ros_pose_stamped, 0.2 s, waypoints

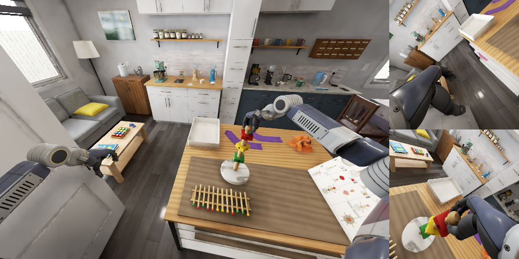R 668 -286 1296, 3 1 -100, 94 33 3, 19, tips 16 27 124, 25 64 125, 4 60 125, -10 41 57, -22 42 51. L 498 400 1212, 2 3 -100, -98 20 -1, 74, tips 15 -2 124, 24 -91 125, 7 -91 126, -10 -40 66, -21 -39 60. Base. Head 0 37. Camera 127 -1 1714, 79 0 -61, 0 -100 0
right_pose: {position: {x: 0.6680, y: -0.2858, z: 1.2956}, orientation: {x: 0.577, y: 0.817, z: 0.014, w: 0.010}}
right_gripper: {position: 0.0194}
right_thumb: {thumb_x: 0.0155, thumb_y: 0.0274, thumb_z: 0.1239}
right_index: {index_x: 0.0252, index_y: 0.0639, index_z: 0.1255}
right_middle: {middle_x: 0.0042, middle_y: 0.0596, middle_z: 0.1249}
right_ring: {ring_x: -0.0099, ring_y: 0.0415, ring_z: 0.0567}
right_little: {little_x: -0.0217, little_y: 0.0416, little_z: 0.0513}
left_pose: {position: {x: 0.4981, y: 0.3996, z: 1.2116}, orientation: {x: -0.632, y: 0.775, z: 0.006, w: 0.016}}
left_gripper: {position: 0.0744}
left_thumb: {thumb_x: 0.0151, thumb_y: -0.0019, thumb_z: 0.1242}
left_index: {index_x: 0.0243, index_y: -0.0914, index_z: 0.1253}
left_middle: {middle_x: 0.0067, middle_y: -0.0911, middle_z: 0.1255}
left_ring: {ring_x: -0.0095, ring_y: -0.0399, ring_z: 0.0658}
left_little: {little_x: -0.0214, little_y: -0.0389, little_z: 0.0597}
base: {forward: 0.0000, left: 0.0000, turn_left: 0.000}
head: {pan: 0.001, tilt: 0.650}

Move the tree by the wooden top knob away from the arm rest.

right_pose: {position: {x: 0.6603, y: -0.2964, z: 1.3054}, orientation: {x: 0.571, y: 0.820, z: 0.015, w: 0.008}}
right_gripper: {position: 0.0045}
right_thumb: {thumb_x: 0.0184, thumb_y: 0.0592, thumb_z: 0.1111}
right_index: {index_x: 0.0215, index_y: 0.0464, index_z: 0.1191}
right_middle: {middle_x: 0.0049, middle_y: 0.0445, middle_z: 0.1168}
right_ring: {ring_x: -0.0099, ring_y: 0.0424, ring_z: 0.0558}
right_little: {little_x: -0.0210, little_y: 0.0407, little_z: 0.0518}
left_pose: {position: {x: 0.4963, y: 0.4002, z: 1.2122}, orientation: {x: -0.635, y: 0.772, z: 0.005, w: 0.017}}
left_gripper: {position: 0.0739}
left_thumb: {thumb_x: 0.0152, thumb_y: -0.0015, thumb_z: 0.1242}
left_index: {index_x: 0.0242, index_y: -0.0916, index_z: 0.1253}
left_middle: {middle_x: 0.0066, middle_y: -0.0913, middle_z: 0.1255}
left_ring: {ring_x: -0.0096, ring_y: -0.0398, ring_z: 0.0658}
left_little: {little_x: -0.0216, little_y: -0.0389, little_z: 0.0593}
base: {forward: 0.0007, left: 0.0003, turn_left: 0.000}
